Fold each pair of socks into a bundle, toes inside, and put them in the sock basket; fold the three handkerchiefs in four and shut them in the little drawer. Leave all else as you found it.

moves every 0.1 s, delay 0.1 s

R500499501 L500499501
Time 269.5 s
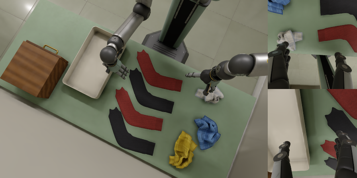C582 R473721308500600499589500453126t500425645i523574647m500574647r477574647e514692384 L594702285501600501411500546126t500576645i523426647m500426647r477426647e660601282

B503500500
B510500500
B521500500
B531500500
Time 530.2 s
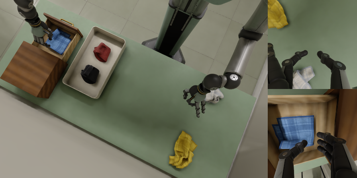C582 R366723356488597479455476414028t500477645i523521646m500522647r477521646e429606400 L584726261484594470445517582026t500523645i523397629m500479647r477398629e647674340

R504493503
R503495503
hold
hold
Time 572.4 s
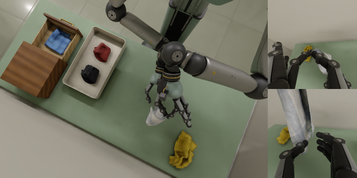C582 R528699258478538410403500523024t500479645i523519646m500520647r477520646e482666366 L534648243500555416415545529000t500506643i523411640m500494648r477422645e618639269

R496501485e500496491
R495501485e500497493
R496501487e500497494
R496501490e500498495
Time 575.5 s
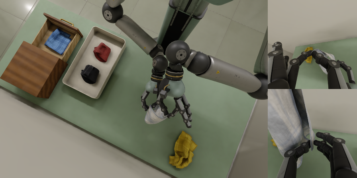C582 R522700250480539410402495519000t500493642i523519646m500510643r477520646e478663363 L535648244495553415421550536000t500506643i523411640m500494648r477422645e622638269

R493496507502497504500 L503499503498507496500
R494495507502497504500 L503499503498508495500
R494495507502497504500 L503500503498508495500
R494495508502496504500 L504500503498508495500
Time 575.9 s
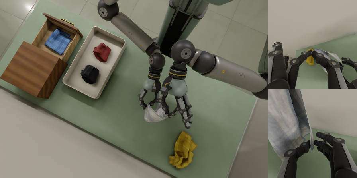C582 R520698252482541411402489515000t500493642i523519646m500510643r477520646e473661365 L536648244488551415429556543000t500506643i523411640m500494648r477422645e626638269

R492495508503496504500e484491504 L504500504498509495500
R492494508503496504500e484491503 L504499504498509495500
R493494508502496504500e486492504 L503499504498509495500
R493494509503496505500 L503500503497510494500
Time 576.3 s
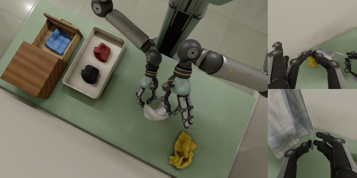C582 R516696255485544411402482508000t500493642i523519646m500510643r477520646e467658367 L538648245481550415440562550000t500506643i523411640m500494648r477422645e632638269

R492493509503496505500 L504501504497510494500
R492493508503496505500 L504501504498510494500
R492493508503496505500 L504501504498510494500
R492493509503496505500 L504502504497511494500
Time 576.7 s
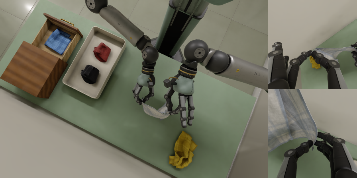C582 R513694259487547413403474501000t500493642i523519646m500510643r477520646e461654370 L539649247472549417455569556000t500506642i523411640m500494648r477422645e639637270

R493494509503495505500 L503501503497511494500
R492494509503495505500 L503502503497511494500
R492493509503495505500 L503502504497511494500
R492492509503495505500e486488506 L504502505497511493500
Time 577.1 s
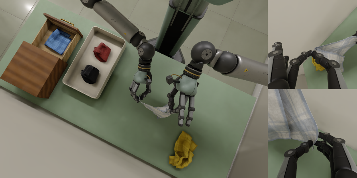C582 R509691262489550414406467493000t500493642i523519646m500510643r477520646e455650374 L540650248463548421471575559000t500506642i523411640m500494648r477422645e646636272

R492492509504495505500e487487506 L504503505497511493500
R493493509504495505500e489489507 L503504504497511494500
R493493509503495505500e490490507 L502504504498512494500
R493493509503495506500 L502504505498512493500
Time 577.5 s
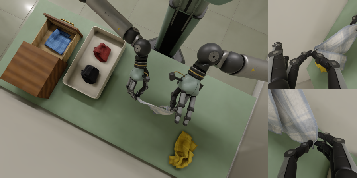C582 R506688266491554416410460484000t500493642i523519646m500510643r477520646e449645377 L541652249455549425489580559000t500506642i523411640m500494648r477422645e653637276

R493493509503496505500 L503504505497511494500
R494494509503496504500 L502502504497510495500e490551558
R494495507503496505500 L501501503497509495500e471561573
R495496506502497504500 L503503502497507495500e460550573
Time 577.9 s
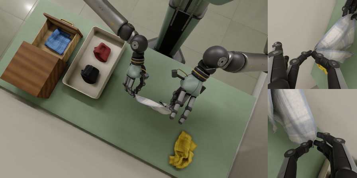C582 R503686269492557418414454476000t500493642i523519646m500510643r477520646e445641381 L541654251447552432507582557000t500506642i523411640m500494648r477422645e654658298

R495496506502497503500 L503502501497507495500
R496495506502497503500 L503502501498506496500
R496495505502497503500 L503502501498506496500e422518556
R497496505502497503500 L503503502499505496500e423507543
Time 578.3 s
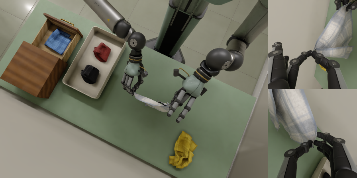C582 R501684272493559420418451471000t500493642i523519646m500510643r477520646e443639383 L542655252444553436518583553000t500506642i523411640m500494648r477422645e632676329

R497497505502498503500 L502504503500503497500e439498528
L501502502500502498500e470497506
R501499501501499501500 L501500501e502500485
Le518501476
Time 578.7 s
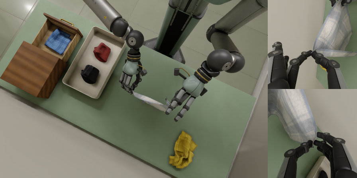C582 R499683273493561421420449468000t500493642i523519646m500510643r477520646e442637383 L542656253443554438524583551000t500506642i523411640m500494648r477422645e608678342

Le523500473
Le526498471
L500499501e529496470
Le530493469
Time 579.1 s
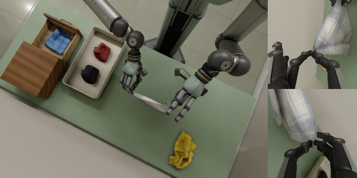C582 R500683273493561421421449467000t500493642i523519646m500510643r477520646e442637383 L543656252443554438523583551000t500506642i523411640m500494648r477422645e619678331

Le531491469
Le531488468
R501499501 Le530486468
Le530483467
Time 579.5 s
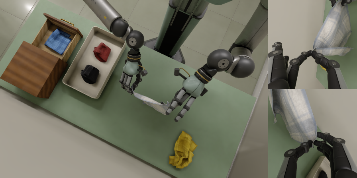C582 R500683273493561421421449467000t500493642i523519646m500510643r477520646e442637383 L542656252443554438524583551000t500506642i523411640m500494648r477422645e632674318

L500499501e528480468
Le527478469
Le524476470
Le522474470
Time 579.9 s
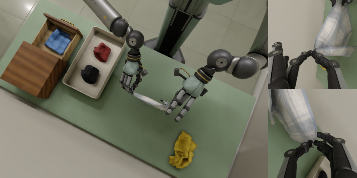C582 R500683273493561421421449467000t500493642i523519646m500510643r477520646e442637383 L542656252443554438524583551000t500506642i523411640m500494648r477422645e645665304

Le520473471
Le517472473
Le515472475
L500499502500501500500e513472477
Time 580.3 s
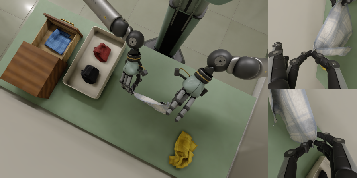C582 R500683273493561421421449467000t500493642i523519646m500510643r477520646e442637384 L543656252443554438523583551000t500506642i523411640m500494648r477422645e653653291

R498497504501498502500 L500501503499505498500e511479485
R496494507502496504500 L501504504498509495500
R494493508503496505500 L502506505497511494500
R495494508503496506500 L501506505497512493500
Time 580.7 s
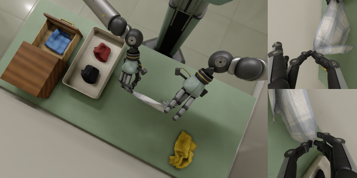C582 R498682275494563422424446463000t500493642i523519646m500510643r477520646e441635384 L543658253441556442532582547000t500506642i523411640m500494648r477422645e658644285

R495494508503495506500 L501506504497512493500
R494494507503495505500 L500506504498511494500
R495494507503496505500 L500507505498510494500
R496495507504496505500 L500506505497510494500
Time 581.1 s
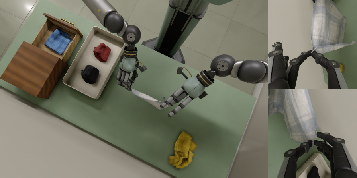C582 R496679278494566425432442455000t500493642i523519646m500510643r477520646e439632385 L543661255437560450547580537000t500506642i523411640m500494648r477422645e662641284

R496494507503496505500 L500506505498510494500
R496494507503496505500 L500507504498510494500
R496495506503496504500 L500507504498510494500
R496495506503496504500 L500506505498510495500
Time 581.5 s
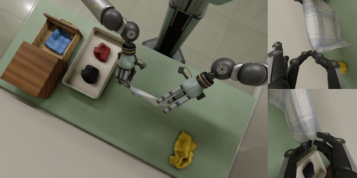C582 R494677280493569428439440449000t500493642i523519646m500510643r477520646e438630384 L543665257436564458559576526000t500506642i523411640m500494648r477422645e662640283

R496496506503496504500 L500505505498509495500
R497495506503497504500 L500506504498508495500
R497495506503497504500 L499505504498508495500
R498496505502497504500 L499506504498508495500
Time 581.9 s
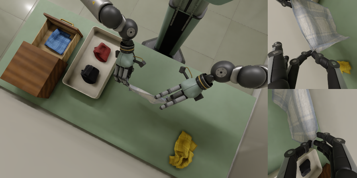C582 R492676283493571430446439443000t500493642i523519646m500510643r477520646e437627382 L542668258436568464568572515000t500506642i523411640m500494648r477422645e662638282

R498496504502497504500 L499505504498508496500
R498496505502497504500 L499505504498507496500
R498495505502497504500 L499505504498506496500m500542467
R498496505502497503500 L499504504499506496500
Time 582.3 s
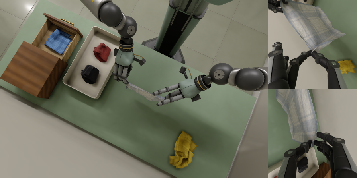C582 R491674285492573432452437438000t500493642i523519646m500510643r477520646e436625380 L542670260437571470574568505000t500506642i523411640m500494648r477422645e660638281

R499497504502498502500e498493495 L499503504499506496500
R498497503502498503500 L499503503499505497500
R499497502 L500502502499503498500
hold
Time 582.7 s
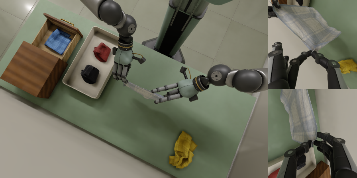C582 R490673286491574434457437435000t500493642i523519646m500510643r477520646e436622378 L541672261438574474577564498000t500506642i523411640m500494648r477422645e658638279

hold
hold
hold
hold
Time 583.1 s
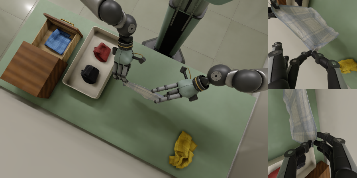C582 R490673286491575434457437435000t500493642i523519646m500510643r477520646e436622378 L541672261438574474577563497000t500506642i523411640m500494648r477422645e658638279

hold
hold
hold
hold
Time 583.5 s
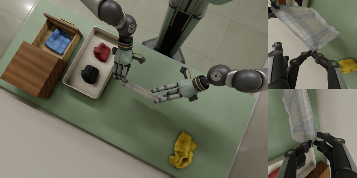C582 R490673286491575434457437435000t500493642i523519646m500510643r477520646e436622378 L541672261438574474577563497000t500506642i523411640m500494648r477422645e658638279

hold
hold
hold
hold
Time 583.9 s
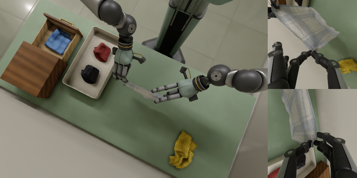C582 R490673286491575434457437435000t500493642i523519646m500510643r477520646e436622378 L541672261438574474577563497000t500506642i523411640m500494648r477422645e658638279

hold
hold
hold
hold
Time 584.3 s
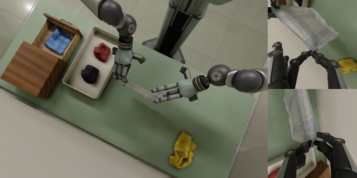C582 R490673286491575434457437435000t500493642i523519646m500510643r477520646e436622378 L541672261438574474577563497000t500506642i523411640m500494648r477422645e658638279

hold
hold
hold
hold
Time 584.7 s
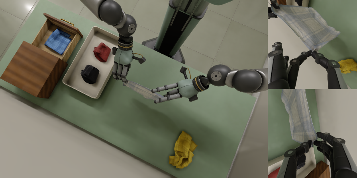C582 R490673286491575434457437435000t500493642i523519646m500510643r477520646e436622378 L541672261438574474577563497000t500506642i523411640m500494648r477422645e658638279

hold
hold
hold
hold
hold
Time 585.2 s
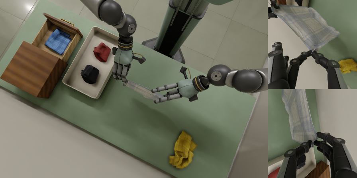C582 R490673286491575434457437435000t500493642i523519646m500510643r477520646e436622378 L541672261438574474577563497000t500506642i523411640m500494648r477422645e658638279

hold
R501504501 L500504501500501500500
R500509500501500500500 L499509500500502499500
R499513498502500500500 L499513499500502498500
R499515496502500499500 L498516496500503498500
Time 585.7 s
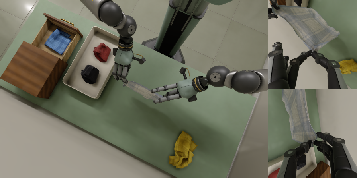C582 R490675286491575435457438435000t500493642i523519646m500510643r477520646e436623378 L541674261438574475578563496000t500506642i523411640m500494648r477422645e658639279

R496515493502500499500 L496515492500504498500
R494514489502500500500 L494514489500504498500
R493512486502500500500 L491511486500503498500
R492510483502500500500 L491510483500503498500
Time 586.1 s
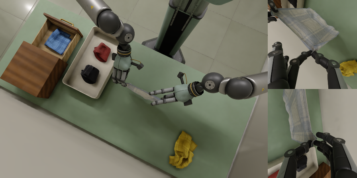C582 R488682282492577437456440432000t500493642i523519646m500510643r477520646e437626378 L539681257440577478579560492000t500506642i523411640m500494648r477422645e656641280

R491507482502499500500 L491507482500503497500
R491505482503500500500 L491506482500504497500
R491504483503500499500 L490505483500504498500
R491505482502500499500e504498486 L490505482500504498500
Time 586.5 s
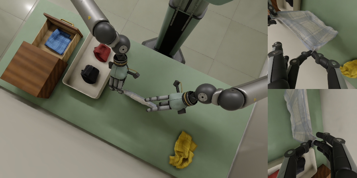C582 R484686274492580440456443430000t500493642i523519646m500510643r477520646e439627374 L535686249442579482581557488000t500506642i523411640m500494648r477422645e649641277

R491506483502500500500 L491505483500503497500
R491506483502500500500 L491506483500503497500
R491507483502500500500 L491507483500504497500
R492508484502500500500 L491508484500504498500
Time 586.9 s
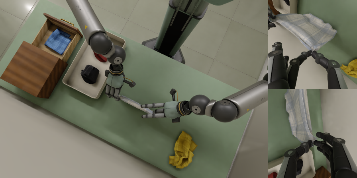C582 R480689266493582444456447428000t500493642i523519646m500510643r477520646e440627368 L530689241444581485583554484000t500506642i523411640m500494648r477422645e641641273

R492508484502500500500 L492508485500503498500
R493508486502500500500 L493508486500503498500
R495506490502500500500 L494506490500503498500
R497504494 L496504493
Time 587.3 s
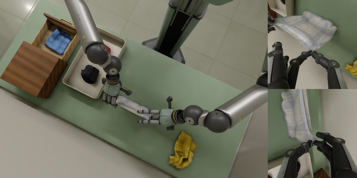C582 R476693258493584446456449426000t500493642i523519646m500510643r477520646e443628363 L526693234446583489583551479000t500506642i523411640m500494648r477422645e633640270

R499501497 L498501497
R500500500 L500499500500500500500
hold
hold
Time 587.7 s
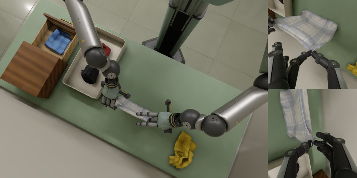C582 R475695256493585447456450425000t500493642i523519646m500510643r477520646e444628361 L525694232447584490584550478000t500506642i523411640m500494648r477422645e631639270

hold
hold
hold
hold
hold
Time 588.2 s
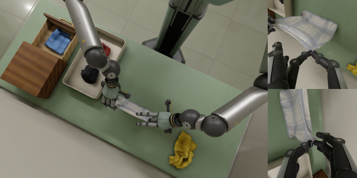C582 R475695256493585447456450426000t500493642i523519646m500510643r477520646e444628361 L525694232447584490584550478000t500506642i523411640m500494648r477422645e631639270

hold
hold
hold
hold
hold
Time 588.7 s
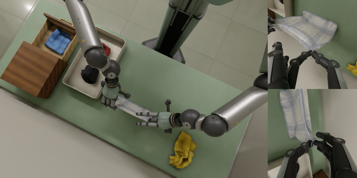C582 R475695256493585447456450426000t500493642i523519646m500510643r477520646e444628361 L525694232447584490584550479000t500506642i523411640m500494648r477422645e631639270

hold
hold
hold
hold
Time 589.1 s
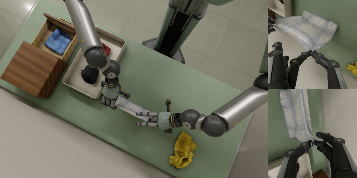C582 R475695256493585447456450426000t500493642i523519646m500510643r477520646e444628361 L525694232447584490584550479000t500506642i523411640m500494648r477422645e631639270

hold
hold
hold
hold
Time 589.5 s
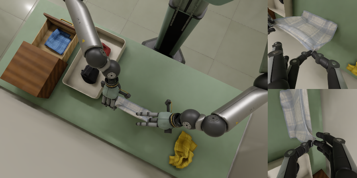C582 R475695256493585447456450426000t500493642i523519646m500510643r477520646e444628361 L525694232447584490584550479000t500506642i523411640m500494648r477422645e631639270

hold
hold
hold
hold
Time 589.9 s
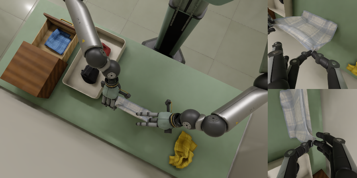C582 R475695256493585447456450426000t500493642i523519646m500510643r477520646e444628361 L525694232447584490584550479000t500506642i523411640m500494648r477422645e631639270

hold
hold
hold
hold
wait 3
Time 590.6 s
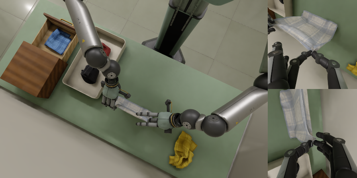C582 R475695256493585447456450426000t500493642i523519646m500510643r477520646e444628361 L525694232447584490584550479000t500506642i523411640m500494648r477422645e631639270

hold
hold
hold
hold
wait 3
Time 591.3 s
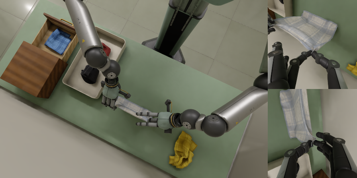C582 R475695256493585447456450426000t500493642i523519646m500510643r477520646e444628361 L525694232447584490584550479000t500506642i523411640m500494648r477422645e631639270

hold
hold
hold
hold
hold
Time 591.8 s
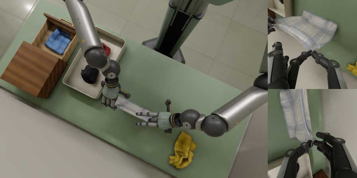C582 R475695256493585447456450426000t500493642i523519646m500510643r477520646e444628361 L525694232447584490584550479000t500506642i523411640m500494648r477422645e631639270

hold
hold
hold
hold
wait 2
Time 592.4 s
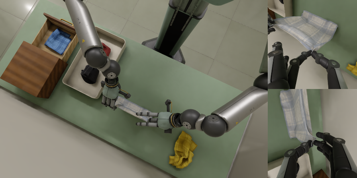C582 R475695256493585447456450426000t500493642i523519646m500510643r477520646e444628361 L525694232447584490584550479000t500506642i523411640m500494648r477422645e631639270

hold
hold
hold
hold
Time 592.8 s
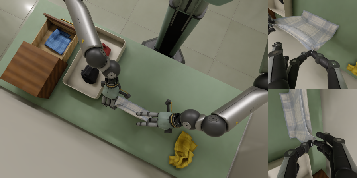C582 R475695256493585447456450426000t500493642i523519646m500510643r477520646e444628361 L525694232447584490584550479000t500506642i523411640m500494648r477422645e631639270

hold
hold
hold
hold
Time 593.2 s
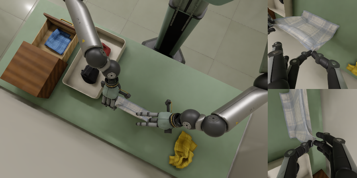C582 R475695256493585447456450426000t500493642i523519646m500510643r477520646e444628361 L525694232447584490584550479000t500506642i523411640m500494648r477422645e631639270

R498501497501500500500 L498501497500501499500
R495504492 L495504492
R492508488501500500500 L493507488500502499500
R492510486502500500500 L492509486500503498500
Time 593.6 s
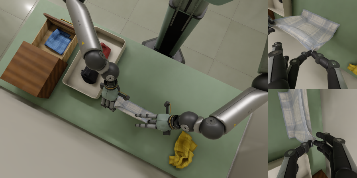C582 R473696254493585448456451425000t500493642i523519646m500510643r477520646e445628360 L524696229448585491584549478000t500506642i523411640m500494648r477422645e628638269

R492511485502500500500e508498484 L491509486500503498500
R492513486502500500500 L491511487500503498500
R491514488502500500500 L493512488500503498500
R493514490 L493512490500503498500
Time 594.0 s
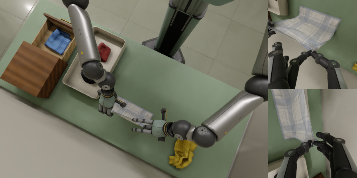C582 R470702247494587451456454423000t500493642i523519646m500510643r477520646e448628354 L520701223450586493584547474000t500505642i523411640m500494648r477422645e620636267

R494514492502500500500 L495514493500503498500
R496514494 L496513495500503498500
R497514496502500500500 L497513497500503498500
R498516498502500500500 L497514498499503498500
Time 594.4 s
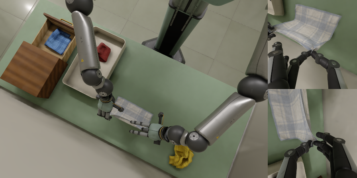C582 R467709243494588454456456422000t500493642i523519646m500510643r477520646e452629349 L517707219452588496584545470000t500505642i523411640m500494648r477422645e611634266

R499516500502500500500 L499515500499503497500
R500516502503500500500 L500516503500504497500
R501517504503500500500 L501517506500504497500
R502518507503500500500 L502518508500504497500
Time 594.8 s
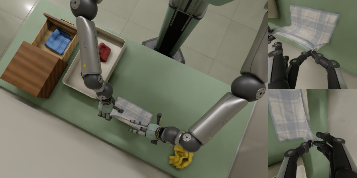C582 R466717243494590458455460420000t500493642i523519646m500510643r477520646e456631346 L516714219456590499584541465000t500505642i523411640m500494648r477422645e605633267

R503517509503500499500 L503517510500505497500
R504514509503500499500 L505514510500505497500
R505511511502500500500 L506512513501504497500
R506510514502500500500e502502500 L507510516501504497500
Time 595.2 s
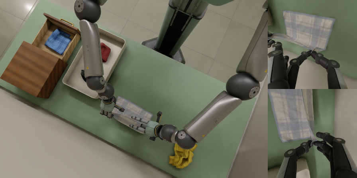C582 R468724246495592462455464418000t500493642i523519646m500510643r477520646e459634345 L518722223460592502583537460000t500505642i523411640m500494648r477422645e601634268

R507508516503500500500 L508508518500504497500
R508507516503500500500 L510508519500504497500
R509509516502500500500 L510509518500503498500
R508509514 L509510515500502499500
